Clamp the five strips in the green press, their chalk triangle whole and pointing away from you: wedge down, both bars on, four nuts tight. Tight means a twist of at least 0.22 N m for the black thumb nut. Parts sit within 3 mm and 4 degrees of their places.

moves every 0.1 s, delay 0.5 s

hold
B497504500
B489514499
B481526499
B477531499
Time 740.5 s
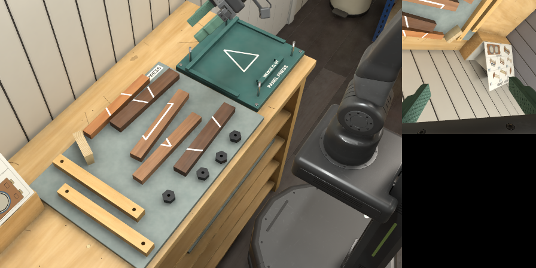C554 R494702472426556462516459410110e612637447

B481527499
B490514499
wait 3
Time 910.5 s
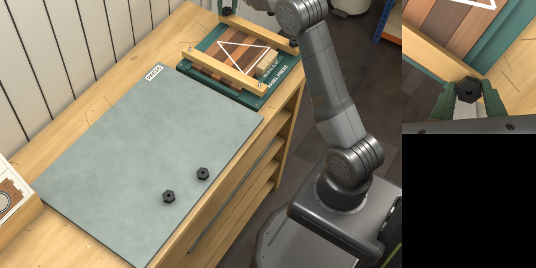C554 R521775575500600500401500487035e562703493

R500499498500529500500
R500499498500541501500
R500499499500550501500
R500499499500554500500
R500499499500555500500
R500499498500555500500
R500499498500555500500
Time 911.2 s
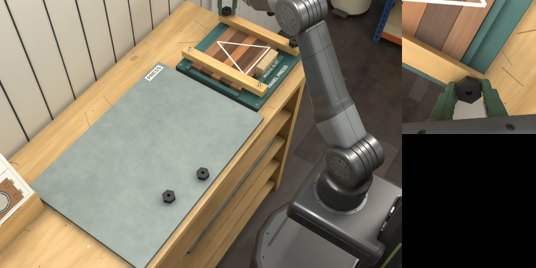C554 R521775575500600500401500515035e562703493

R500499498500555500500
R500499499500555500500
R500499499500555500500
R500499499500555500500
R500499499500555500500
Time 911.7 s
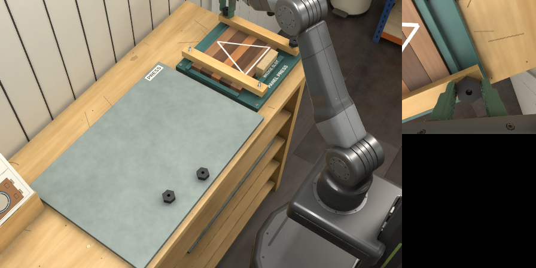C554 R521775575500600500458500591035e562703493

R500499498500555500500
R500499498500555500500
R500499498500555500500
R500499499500556500500
R500499499500556500500
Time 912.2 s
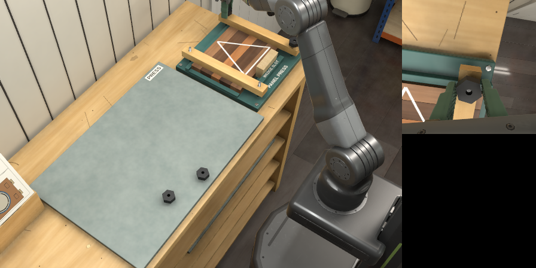C554 R521775575500600500554500584035e562703493

R500499499500555500500
R500499499500555500500
R500499498500555500500
R500499498500555500500
R500499498500555500500
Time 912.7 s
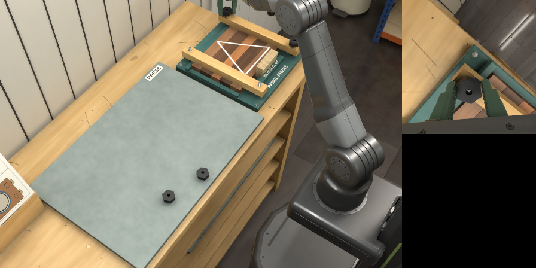C554 R521775575500600500600500498035e562703493

R500499498500555500500
R500499499500555500500
R500499499500554500500
R500499499500549500500
R500499498500542500510
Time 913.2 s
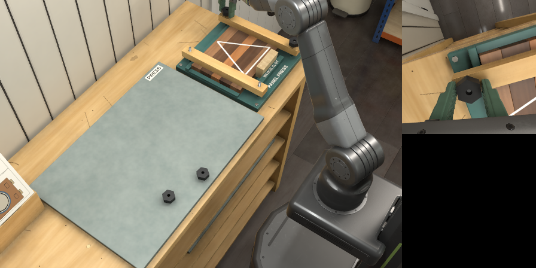C554 R521775575500600500551500414035e562703492

R500499498500531500508
R500499498500520500500
R500499498500504500500
R500499499500489500500
R501499499500475500500
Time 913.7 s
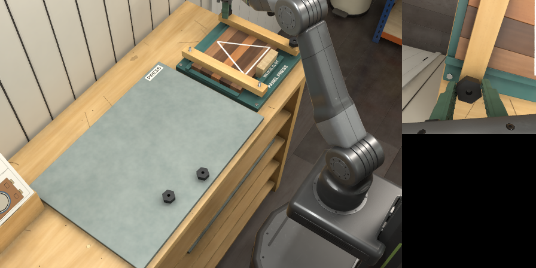C554 R521775575500600500460500408035e562703492

R501499499500464500500
R501499499500455500500
R500499499500449500500
R500499499500447500500
R500499499500447500500
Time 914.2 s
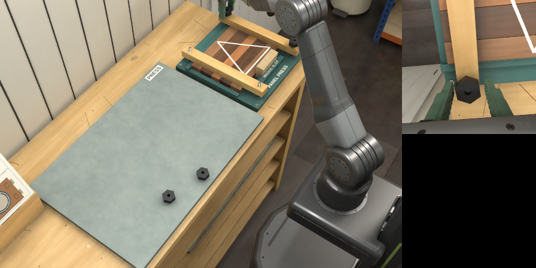C554 R520775574500600500449500414043e562703492

R501499499500447500500
R501499499500446500500
R500499499500446500500
R500499499500447500500
R500499499500447500500
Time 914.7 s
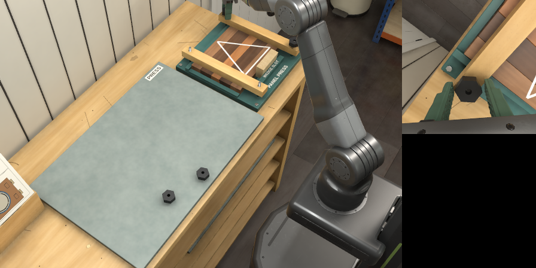C554 R520775575500600500534500406043e562703493

R501499499500446500500
R501499499500446500500
R500499498500447500500
R500499498500447500500
R500499499500446500500
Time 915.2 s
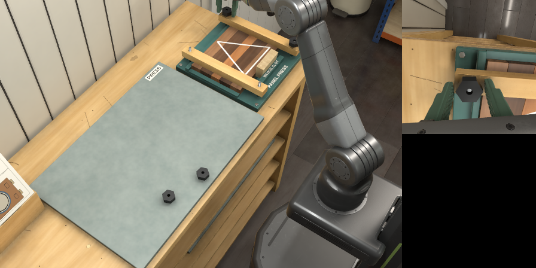C554 R520775575500600500597500476043e562703493

R501499499500446500500
R501499499500447500500
R500499499501447500500
R500499499501447500500
R500499499500446500500
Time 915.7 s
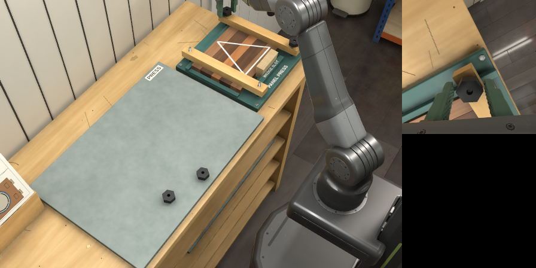C554 R520775574500600500574500568043e562703493

R501499499500446500500
R501500499500447500500
R500499498500447500500
R500499499500447500500
R500499499500448500481
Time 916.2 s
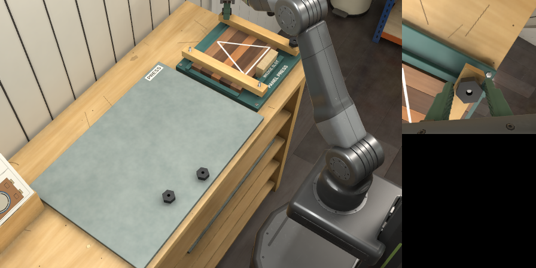C554 R520775574500600500485500599043e562703493

R501499499500455500500
R500499499500464500500
R500499499501479501500
R500499499
hold
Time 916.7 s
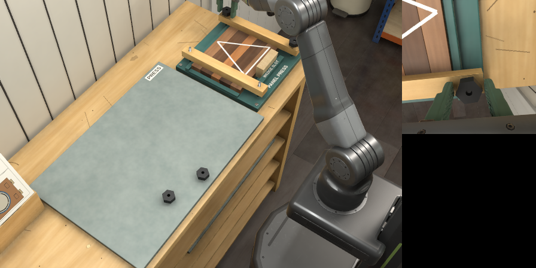C554 R520775575500600500409500542043e562704493

hold
R500499499500500500500
hold
hold
R500499499500512500500
